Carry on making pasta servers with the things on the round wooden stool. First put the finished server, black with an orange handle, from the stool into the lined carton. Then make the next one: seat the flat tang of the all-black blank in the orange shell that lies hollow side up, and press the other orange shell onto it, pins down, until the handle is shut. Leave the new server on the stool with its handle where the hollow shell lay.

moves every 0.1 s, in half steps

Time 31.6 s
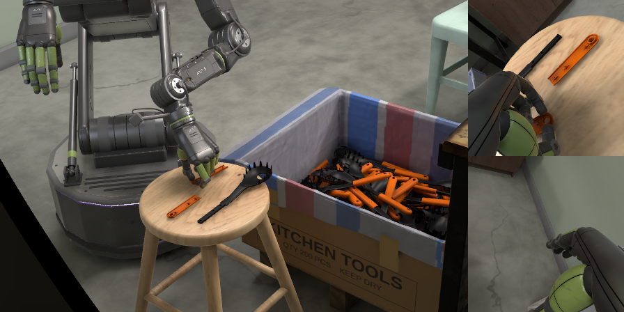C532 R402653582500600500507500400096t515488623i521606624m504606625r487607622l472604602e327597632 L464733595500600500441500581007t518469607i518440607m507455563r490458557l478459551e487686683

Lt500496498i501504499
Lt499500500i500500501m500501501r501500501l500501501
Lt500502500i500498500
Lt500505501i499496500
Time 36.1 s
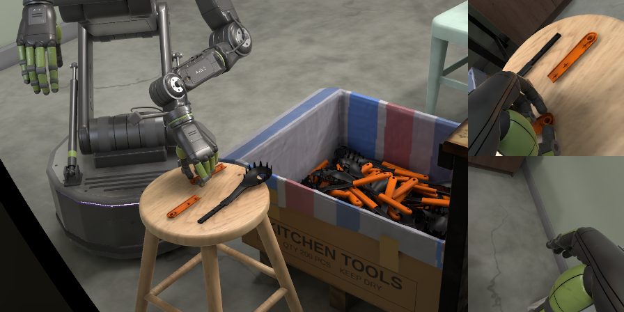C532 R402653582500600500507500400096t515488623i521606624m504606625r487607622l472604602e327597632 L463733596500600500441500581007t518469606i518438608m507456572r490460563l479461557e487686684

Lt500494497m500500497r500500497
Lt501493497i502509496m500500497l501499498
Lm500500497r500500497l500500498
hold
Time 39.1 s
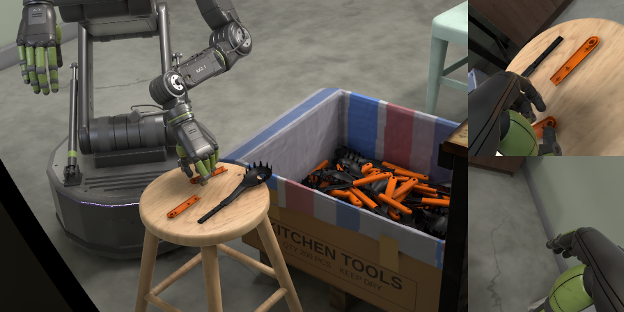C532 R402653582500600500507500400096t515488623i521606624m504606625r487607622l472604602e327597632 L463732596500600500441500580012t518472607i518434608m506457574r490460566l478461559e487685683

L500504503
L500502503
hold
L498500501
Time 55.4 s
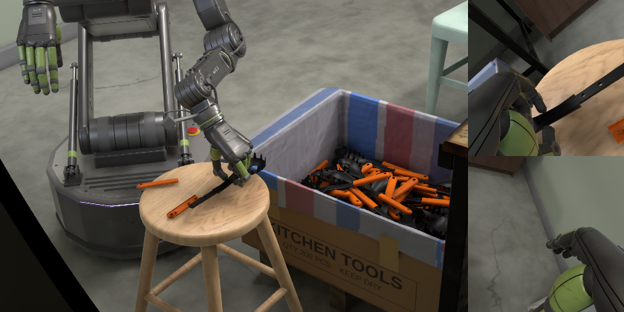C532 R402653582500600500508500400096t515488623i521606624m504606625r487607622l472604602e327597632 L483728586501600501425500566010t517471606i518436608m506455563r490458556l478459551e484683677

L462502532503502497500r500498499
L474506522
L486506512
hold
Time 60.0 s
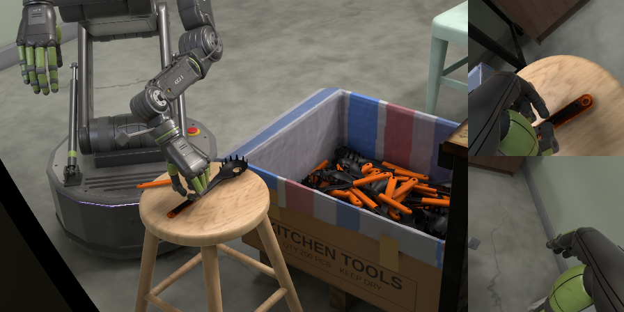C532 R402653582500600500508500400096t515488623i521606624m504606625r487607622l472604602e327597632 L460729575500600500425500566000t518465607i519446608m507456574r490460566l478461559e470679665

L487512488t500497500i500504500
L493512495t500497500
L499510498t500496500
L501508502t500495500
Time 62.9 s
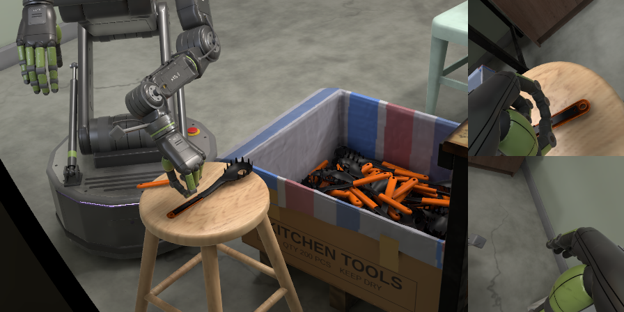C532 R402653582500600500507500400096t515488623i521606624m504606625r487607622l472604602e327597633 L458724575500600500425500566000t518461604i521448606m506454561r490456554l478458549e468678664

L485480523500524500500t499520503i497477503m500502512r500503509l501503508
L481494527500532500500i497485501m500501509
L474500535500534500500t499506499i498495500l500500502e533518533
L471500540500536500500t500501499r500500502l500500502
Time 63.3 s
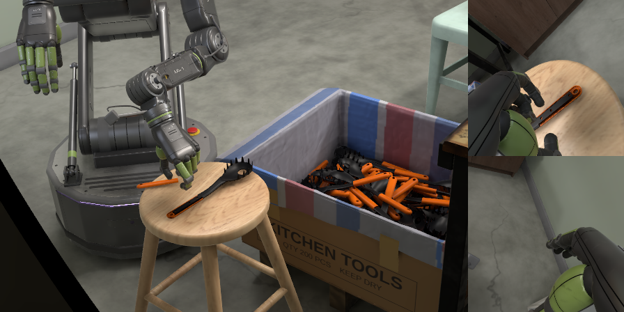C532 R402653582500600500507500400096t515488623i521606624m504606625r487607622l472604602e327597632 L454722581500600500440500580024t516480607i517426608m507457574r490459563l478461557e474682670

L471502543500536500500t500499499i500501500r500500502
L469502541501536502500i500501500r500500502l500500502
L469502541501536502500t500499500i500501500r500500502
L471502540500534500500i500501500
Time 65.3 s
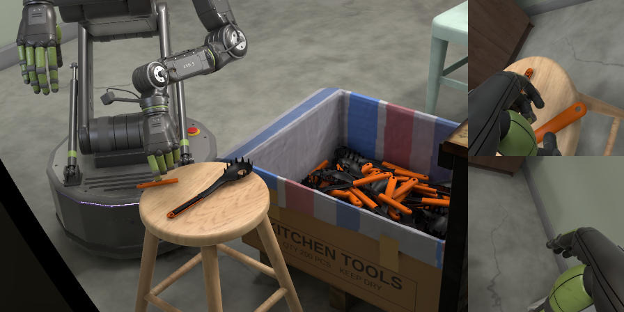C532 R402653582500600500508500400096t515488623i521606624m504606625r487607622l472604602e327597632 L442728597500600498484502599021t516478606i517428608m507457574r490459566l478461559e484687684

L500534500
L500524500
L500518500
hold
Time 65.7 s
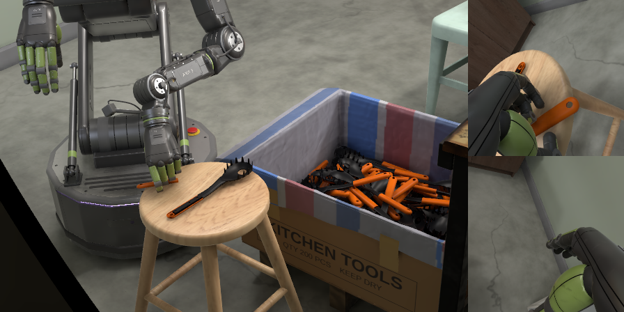C532 R402653582500600500507500400096t515488623i521606624m504606625r487607622l472604602e327597632 L442734596501600497483503599021t516478606i517428608m507457574r490459566l478461559e482688685

L500502503
Lt501499501
hold
Lt501495501i500505500
L500500503
Li501505500
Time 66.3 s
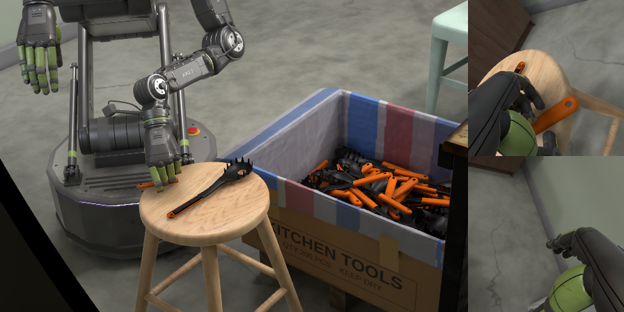C532 R402653582500600500507500400096t515488623i521606624m504606625r487607622l472604602e327597632 L442734596500600497483503599016t516476606i517432608m507457574r490459566l478461559e482688685

Li501505500
Lt501498500i501505500
Lt501498500i501505500
Lt500497500i500505500
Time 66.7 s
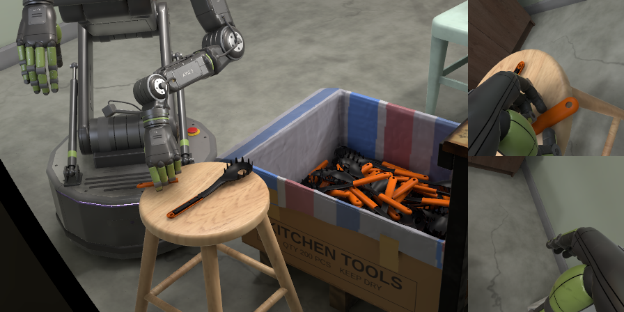C532 R402653582500600500507500400096t515488623i521606624m504606625r487607622l472604602e327597632 L442734596500600497483503599011t517473606i518438608m507457574r490459566l478461559e482688685

Lt500496500i500505500
Lt500496500i500505500
Lt501500500i500501500
Lt501498499i501503498m500500498r500500499l501500499
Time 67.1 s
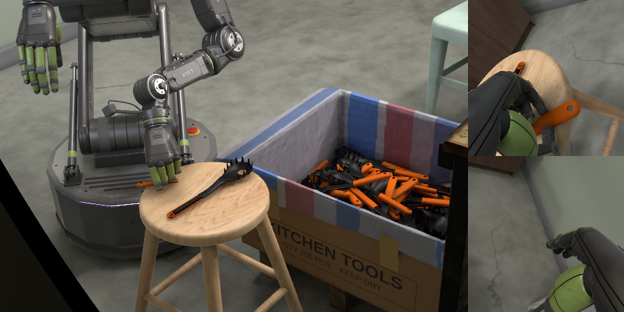C532 R402653582500600500507500400096t515488623i521606624m504606625r487607622l472604602e327597632 L442734596500600497483503599007t517471607i518441608m507457574r490459566l478461559e482688685

Lt501497498m500500497r500500497l501499497
Lt501496498i501504498m500500497
Lm500500497r500500497
Lm500500497r500500497l500500498
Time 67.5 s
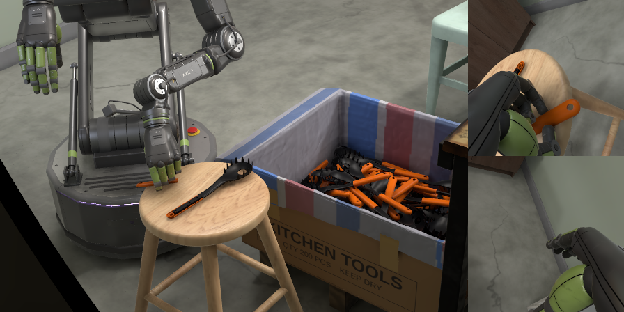C532 R402653582500600500507500400096t515488623i521606624m504606625r487607622l472604602e327597632 L442734596500600497483503599006t518470606i519440608m507457571r490459563l479460556e482688685

hold
L500498500m500500497r500500497l500500498
L503498500500498500500
L513498497500492500500t500498498m500500497r500499498l500499498
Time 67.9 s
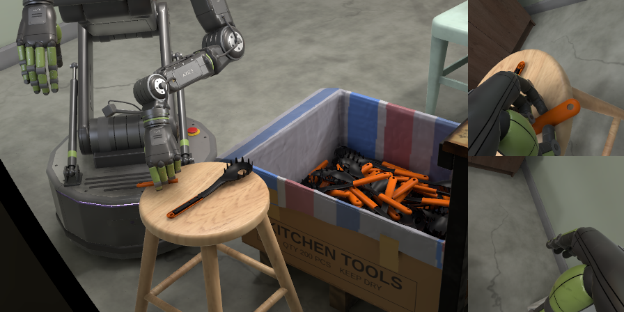C532 R402653582500600500507500400096t515488623i521606624m504606625r487607622l472604602e327597632 L442734596500600497483503598006t518469607i519440608m507457567r490459560l479460554e482688685

L526498494500484500500e503498497
L530498493500476500500e497498497
L530498493499472498500m500499499r499499499l500499499e489500496
L525498492499470498500
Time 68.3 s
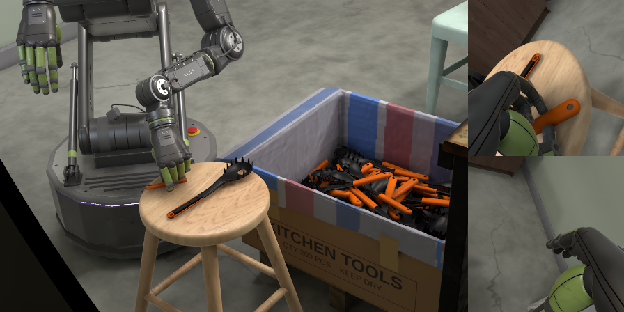C532 R402653582500600500507500400096t515488623i521606624m504606625r487607622l472604602e327597632 L448734595501600497467503594006t518470607i519440608m507457565r490458558l478459553e482688685

L522498492500468500500
L520498493500468500500
L518496493500472500500
L512496495499484498500
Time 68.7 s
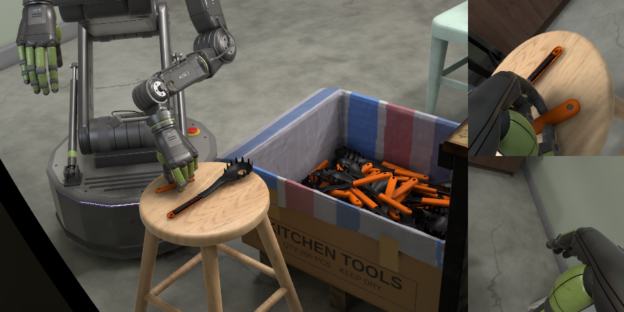C532 R402653582500600500508500400096t515488623i521606624m504606625r487607622l472604602e327597632 L453734593501600497446503584007t518470607i519440608m507456565r490458558l478458552e477688683

L504494499
hold
L498494501
hold
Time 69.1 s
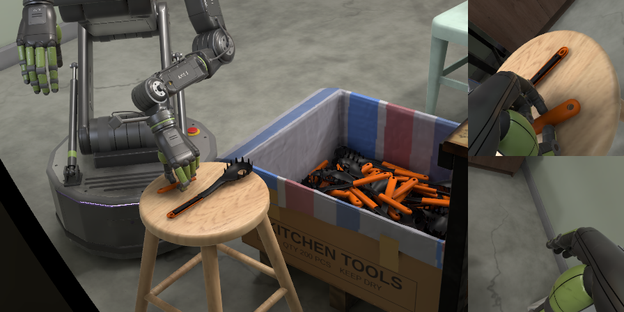C532 R402653582500600500508500400096t515488623i521606624m504606625r487607622l472604602e327597632 L453733593502600497444504583007t518470607i519440608m507456565r490458558l478458552e476688683

hold
hold
hold
L500488500
L500478500
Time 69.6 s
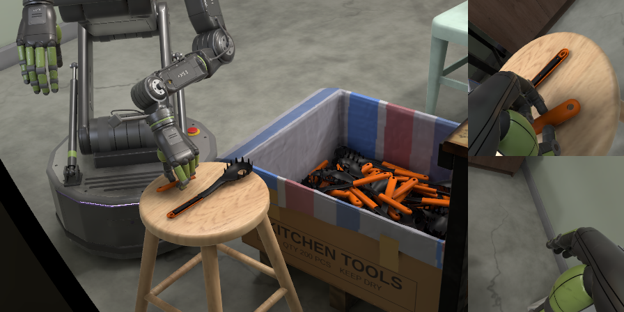C532 R402653582500600500507500400096t515488623i521606624m504606625r487607622l472604602e327597632 L453732592502600497445504583007t518470607i519440608m507456565r490458558l478458552e476688682

L503462497
L505452491500498500500e507490481
L510460468500486500500e505478456
L517476446498474501500e490470438
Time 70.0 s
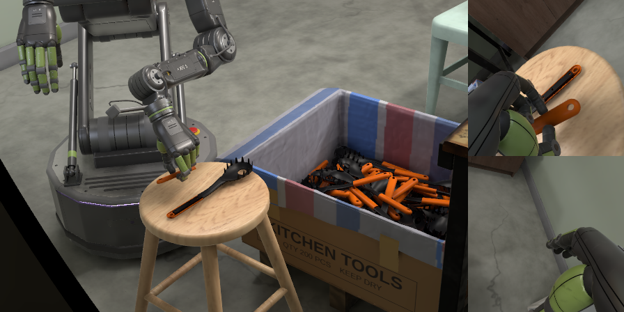C532 R402653582500600500507500400096t515488623i521606624m504606625r487607622l472604602e327597632 L455724587502600497439504579007t518470607i519440608m507456565r490458558l478458552e477686677

L525490430498466501500e468464430
L526500426498464501500e455460428
L520502436500472500500
L514500454499480498500
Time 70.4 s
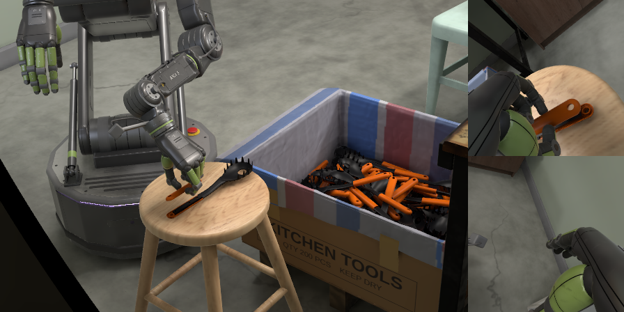C532 R402653582500600500508500400096t515488623i521606624m504606625r487607622l472604602e327597632 L460724573502600498422503563007t518470607i519440608m507456565r490458558l478458552e469677663

L509498477497488500500
hold
hold
hold
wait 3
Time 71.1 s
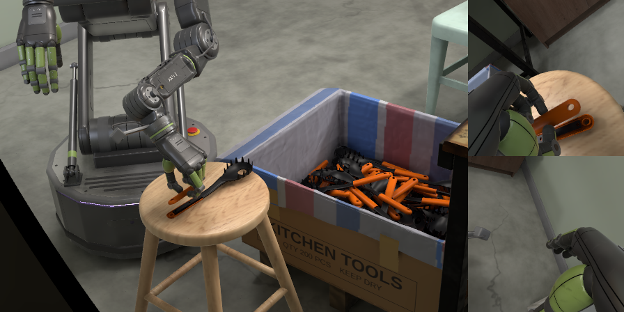C532 R402653582500600500507500400096t515488623i521606624m504606625r487607622l472604602e327597632 L460724571503600496420504560007t518470607i519440608m507456565r490458558l478458552e467675660

hold
hold
L498508504511504509500t499497498
L495518504520508520500
L494522502518510521500
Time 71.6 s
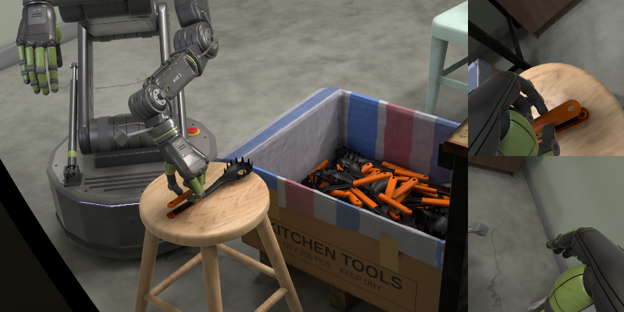C532 R402653582500600500507500400096t515488623i521606624m504606625r487607622l472604602e327597632 L459727572493600506423491563006t517469607i519440608m507456565r490458558l478458552e467674659

L495524504515508518500
L497518503509504511500
L498512501
L501508502
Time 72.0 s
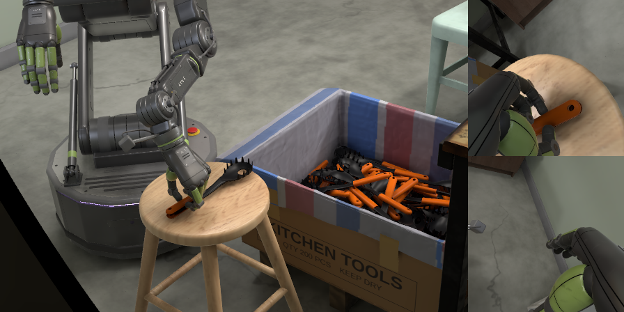C532 R402653582500600500507500400096t515488623i521606624m504606625r487607622l472604602e327597632 L458731572487598512426483565006t517469607i519440608m507456565r490458558l478458552e467672657

L501506502
L501502502
hold
hold
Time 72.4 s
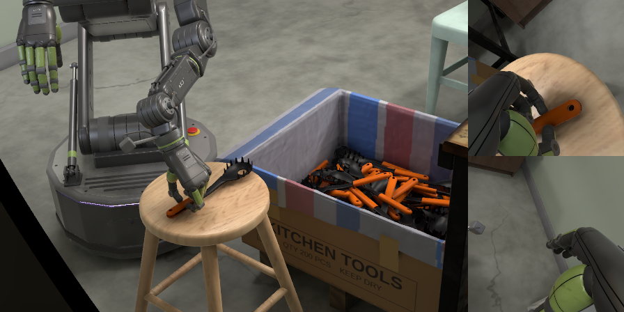C532 R402653582500600500508500400096t515488623i521606624m504606625r487607622l472604602e327597632 L459732572487599511426483564006t517469607i519440608m507456565r490458558l478458552e467672657

Lt500499499i500502500
Lt499500500i500501500
Lt500502500i500498500
Lt500505501i500496499
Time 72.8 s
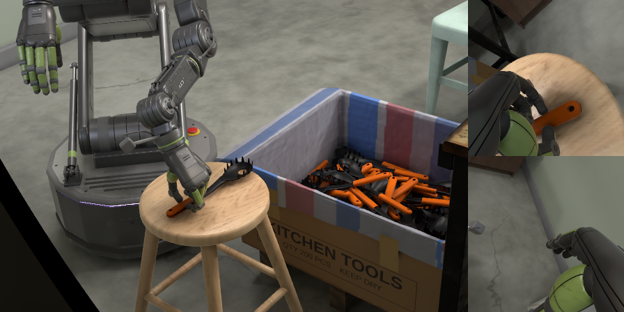C532 R402653582500600500507500400096t515488623i521606624m504606625r487607622l472604602e327597632 L459732572487599511425483564008t517470607i518439608m507456565r490458558l478458552e467673657

Lt500509500i499489499m500500502r500500502l500500501
Lt500506501i499491500m500501506l501502503
Lt500503499m500500506r501503504l500501503
Li499499500m500500506r500502504l501502504
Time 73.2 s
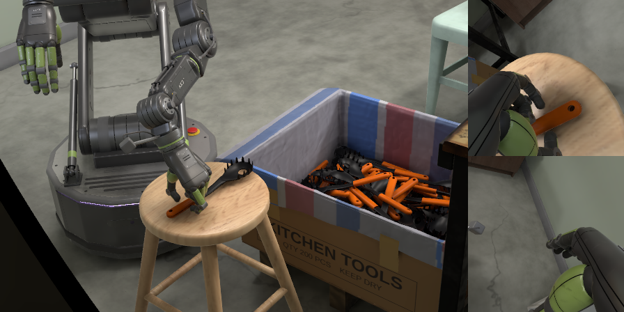C532 R402653582500600500507500400096t515488623i521606624m504606625r487607622l472604602e327597632 L459732572487599511425483564020t517477607i517429608m507456570r490460561l478460555e467673657

Lt500499499r500502504
Lm500500503r500500502l501501503
Lr500500502l500500502
Ll500500502
L500492500r500500502
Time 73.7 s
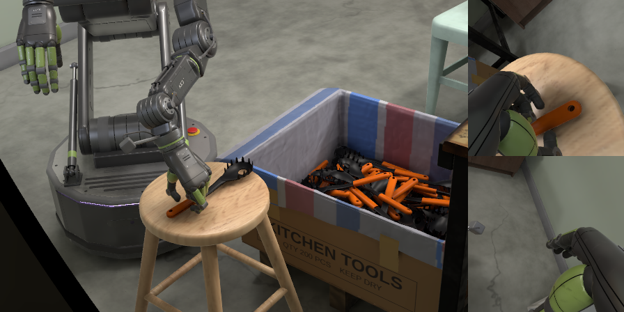C532 R402653582500600500507500400096t515488623i521606624m504606625r487607622l472604602e327597632 L459732572487599511425483564019t517477607i517430608m507456574r490460565l479461559e467673657

L501482502499502498500
L503480503495504494500
L502488506490506488500
L501494507486508486500
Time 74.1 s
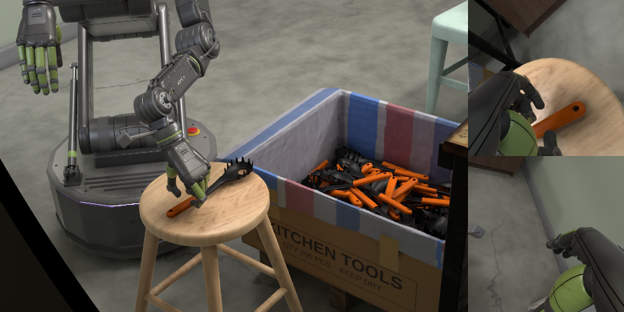C532 R402653582500600500508500400096t515488623i521606624m504606625r487607622l472604602e327597632 L459729572494600506427491568019t517476607i517430608m507456574r490460566l479461559e468674659

L501496507486508486500
L502498506488506489500
hold
hold
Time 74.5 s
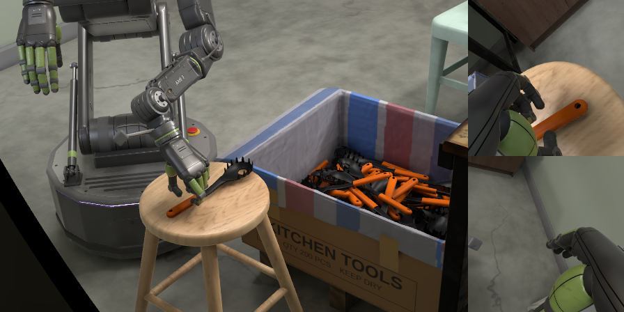C532 R402653582500600500507500400096t515488623i521606624m504606625r487607622l472604602e327597632 L460729573500600500429500571019t517476607i517430608m507456574r490460566l479461559e470678663

hold
L498498501500502500500t501495500i501505500
L500498503
L501500502500502500500t500496500i500505500
L501500502i500505500
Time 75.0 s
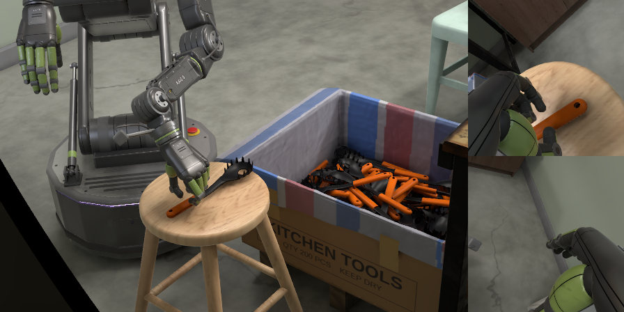C532 R402653582500600500507500400096t515488623i521606624m504606625r487607622l472604602e327597632 L460729573500600500430500572011t518472607i517435608m507456574r490460566l479461559e470678664

Lt500499499i501505500
L500500503t500498500i501505500
Lt500497500i500505500
Lt500496500i500505500
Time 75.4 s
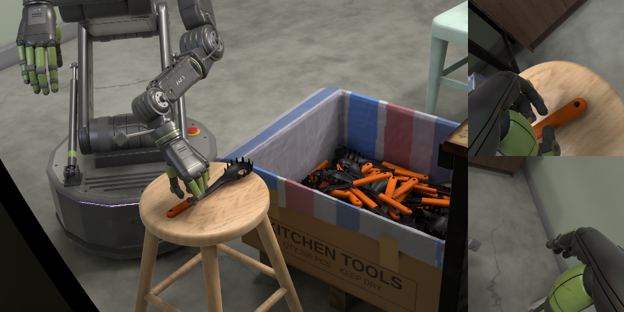C532 R402653582500600500508500400096t515488623i521606624m504606625r487607622l472604602e327597632 L460729573500600500430500572006t517469607i518441608m507456574r490460566l479461559e470678664

L500500500t500496500i500505500
Lt500496500i501505500
Lt500497500i501505500
Lt500497500i501504500
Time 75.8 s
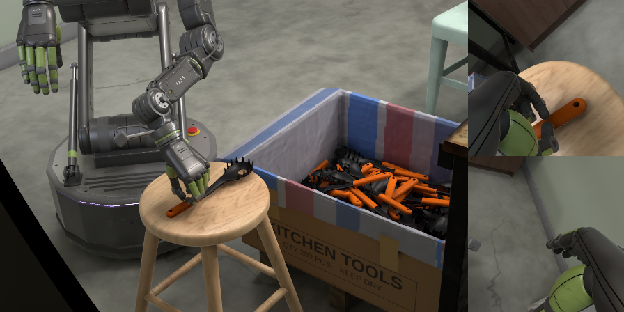C532 R402653582500600500507500400096t515488623i521606624m504606625r487607622l472604602e327597632 L460730573500600500430500572000t517465607i519447608m507456574r490460566l479461559e470678664

L498502501t500497500
L500506503t500496500
L501506502t500496500
L501508502t500496500
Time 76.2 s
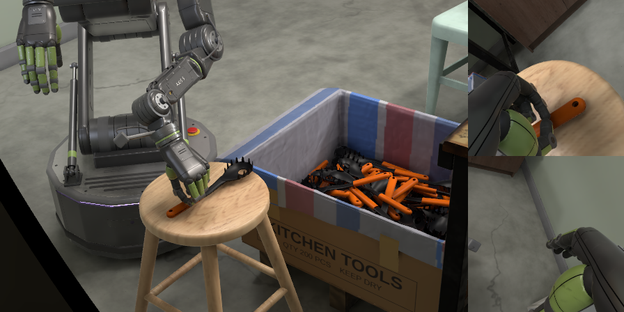C532 R401653582500600500507500400096t515488623i521606624m504606625r487607622l472604602e327597632 L460730573500600499430500572000t517461607i520449608m507456574r490460566l479461559e470678664

L500510503t500496500
L500514503t501496497i501505497
L501518504t503486491i503514491m500500497r500499498l500500498
L501520504t504478483i504521483r500500497l501500497
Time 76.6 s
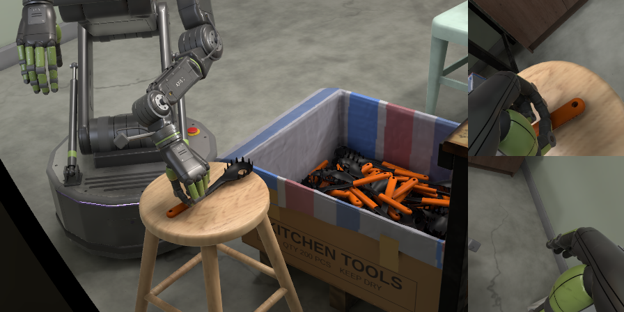C532 R401653582500600500507500400096t515488623i521606624m504606625r487607622l472604602e327597632 L460731572500600498430501572000t517460605i520450606m507456572r490460565l479461558e470678664

L500522506t505476482i505522482m500500497r500500497
L501524507m500500497r500500497l501499497
L501528507m500500497r500500497
L501532507m500500497r500500497l500500498
